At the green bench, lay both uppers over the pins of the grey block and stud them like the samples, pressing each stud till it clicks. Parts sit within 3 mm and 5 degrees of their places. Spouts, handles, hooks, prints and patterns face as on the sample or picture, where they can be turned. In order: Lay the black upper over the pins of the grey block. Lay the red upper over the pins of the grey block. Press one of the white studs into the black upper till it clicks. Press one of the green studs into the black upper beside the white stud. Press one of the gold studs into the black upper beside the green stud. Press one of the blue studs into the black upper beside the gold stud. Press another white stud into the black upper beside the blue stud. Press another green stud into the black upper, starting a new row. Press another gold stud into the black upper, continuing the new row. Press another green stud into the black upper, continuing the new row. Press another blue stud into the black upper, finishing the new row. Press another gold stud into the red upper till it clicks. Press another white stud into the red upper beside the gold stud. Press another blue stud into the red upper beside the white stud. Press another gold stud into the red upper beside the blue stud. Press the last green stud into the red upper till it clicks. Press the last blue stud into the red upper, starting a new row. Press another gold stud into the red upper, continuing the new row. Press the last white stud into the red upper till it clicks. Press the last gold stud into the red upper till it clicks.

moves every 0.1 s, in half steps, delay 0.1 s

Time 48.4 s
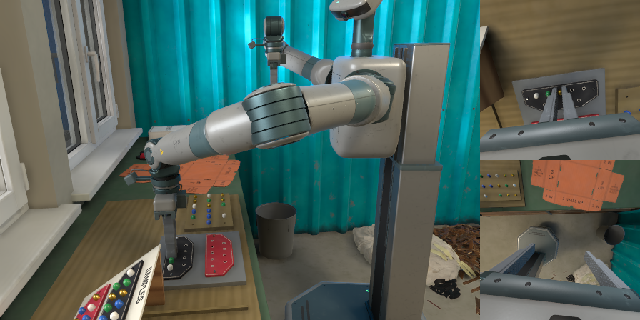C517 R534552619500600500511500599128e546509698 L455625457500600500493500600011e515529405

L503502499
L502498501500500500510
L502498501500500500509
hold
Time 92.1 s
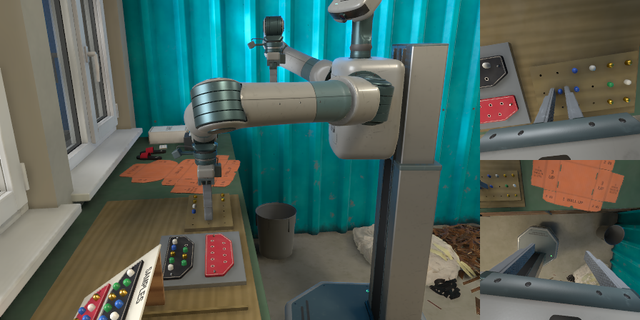C517 R533552619500600500511500599128e546510698 L474626513500600500493500600011e490528435

hold
L501494498
L500474496e503480495
L499452488e509468487
L492442462e523462469
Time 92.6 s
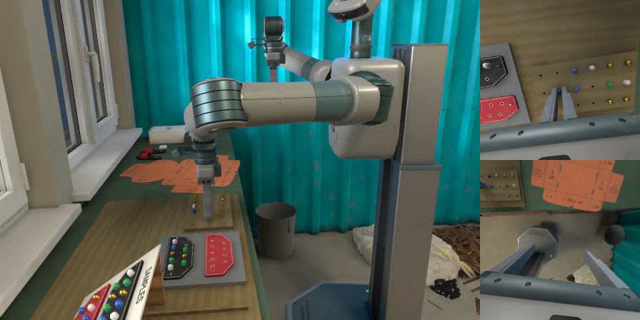C517 R533552619500600500511500599128e546509698 L473624512500600500493500600011e491525434

L485450436
L477466408
L473482390
L469494379
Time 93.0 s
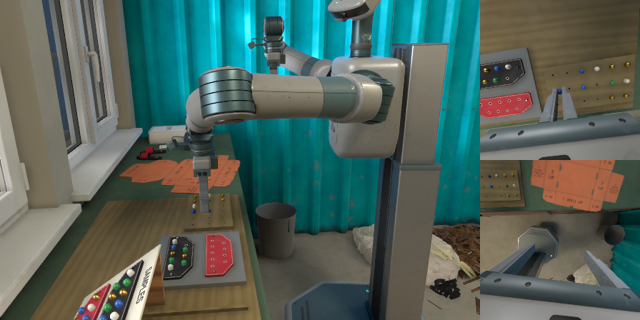C517 R533552619500600500511500599128e546509698 L471616502500600500493500600011e499522423

L468498376e562508426
L468500378e561504432
L470502382e556508443
L475510402e545510456
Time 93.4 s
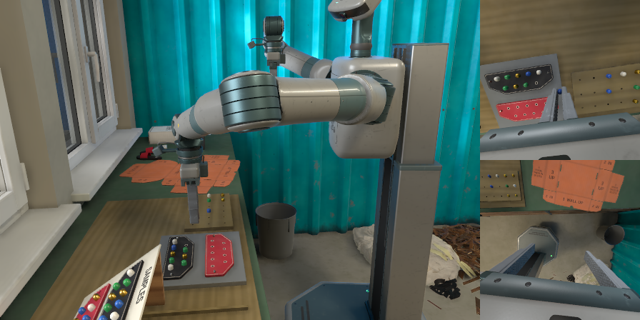C517 R533552619500600500511500599128e546509698 L466616483500600501493500600011e507523413

L483516427e531510471
L490516457e513512487
L497510480e505506494
L500506496
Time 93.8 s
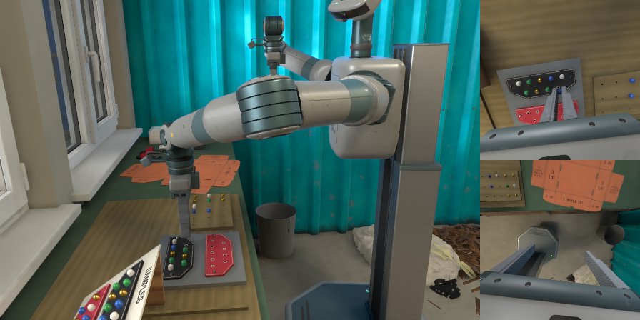C517 R533552619500600500511500599128e546509698 L462619469500600500493500600011e514525407

hold
hold
hold
hold
